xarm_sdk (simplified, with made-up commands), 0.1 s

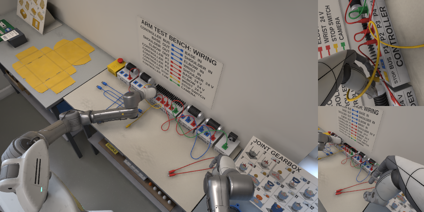R 563 -330 1123, -12 32 -94, 93 37 0, 12, tips 15 31 134, 17 71 135, 7 47 80, -11 43 71. L 846 288 892, 61 63 -48, -72 69 0, 0, tips 18 -40 122, 26 -61 124, 7 -49 67, -11 -47 60. Base. Camera 132 -455 2058, 44 42 -79, 69 -73 0
right.set_servo_cartesian([563.5, -330.3, 1122.8, 179.9, -20.0, 111.5])
right.set_gripper_position(98)
right.move_thumb(15.3, 30.6, 134.0)
right.move_index(16.7, 70.5, 135.0)
right.move_middle(6.8, 47.0, 80.3)
right.move_ring(-10.7, 43.5, 71.3)
left.set_servo_cartesian([845.7, 287.8, 892.3, -179.7, 61.6, -133.6])
left.set_gripper_position(0)
left.move_thumb(17.9, -39.9, 122.4)
left.move_index(26.2, -60.9, 123.8)
left.move_middle(7.2, -49.1, 67.3)
left.move_ring(-11.3, -47.2, 59.9)
base.move(0.0, 0.0, 0.0)

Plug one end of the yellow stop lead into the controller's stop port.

right.set_servo_cartesian([563.5, -330.4, 1122.8, 179.9, -20.0, 111.5])
right.move_thumb(14.9, 30.3, 133.9)
right.move_index(16.5, 71.0, 135.1)
right.move_middle(6.7, 46.8, 80.2)
right.move_ring(-10.7, 42.8, 70.9)
left.set_servo_cartesian([846.8, 288.8, 892.0, -177.0, 60.2, -131.2])
left.set_gripper_position(4)
left.move_thumb(19.9, -55.9, 116.3)
left.move_index(22.3, -46.5, 115.5)
left.move_middle(7.2, -49.3, 67.4)
left.move_ring(-11.2, -47.1, 59.3)
base.move(0.1, 0.0, 0.0)
